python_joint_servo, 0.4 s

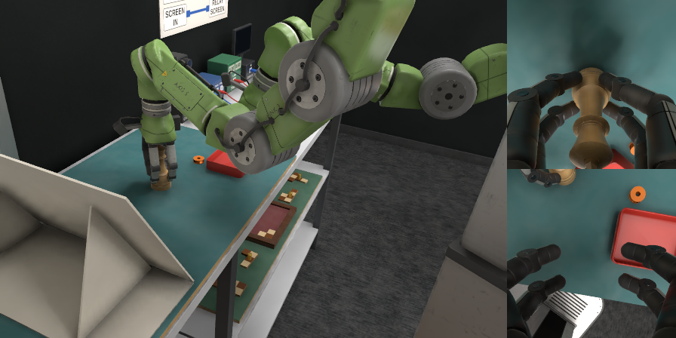R joints -39 -26 73 59 149 102 -122, 439 105 928, 29 23 -93, 63 -78 0, 58, tips 18 -37 138, 18 37 138, -18 37 138, -18 -37 138. L joints 5 16 11 78 49 -133 -151, 531 246 848, 0 0 -100, 97 -25 0, 16, tips 19 14 145, 18 -17 147, -18 -20 146, -18 20 147. Torso joints 762. Base. Camera -225 635 1352, 65 -58 -50, -63 -77 7
right.servo_j([-0.685, -0.454, 1.267, 1.038, 2.593, 1.778, -2.121])
right.gripper.move(0.058)
right.move_thumb(0.018, -0.037, 0.138)
right.move_index(0.018, 0.037, 0.138)
right.move_middle(-0.018, 0.037, 0.138)
right.move_ring(-0.018, -0.037, 0.138)
left.servo_j([0.094, 0.277, 0.191, 1.359, 0.849, -2.316, -2.641])
left.gripper.move(0.016)
left.move_thumb(0.019, 0.014, 0.145)
left.move_index(0.018, -0.017, 0.147)
left.move_middle(-0.018, -0.020, 0.146)
left.move_ring(-0.018, 0.020, 0.147)
torso.move(0.762)
base.move(0.000, 0.000, 0.000)

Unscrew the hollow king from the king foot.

right.servo_j([-0.683, -0.451, 1.266, 1.036, 2.594, 1.778, -2.122])
right.move_thumb(0.018, -0.038, 0.138)
left.servo_j([0.093, 0.277, 0.195, 1.345, 0.839, -2.300, -2.542])
left.gripper.move(0.000)
left.move_thumb(0.018, 0.005, 0.141)
left.move_index(0.018, 0.003, 0.138)
left.move_middle(-0.018, 0.000, 0.138)
left.move_ring(-0.018, -0.002, 0.138)
